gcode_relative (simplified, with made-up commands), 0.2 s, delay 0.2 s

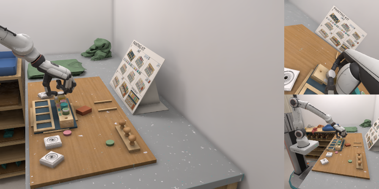R 540 222 868, 3 1 -100, 97 22 3, 13, tips 24 41 154, 25 88 155, 9 63 91, -14 60 81, -31 59 74. Base. Camera 733 -1030 1416, 14 91 -40, 99 -14 4

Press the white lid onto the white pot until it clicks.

G91 G1 X0.0 Y-0.8 Z-2.3 A0.0 B0.0 C0.0 S0.0
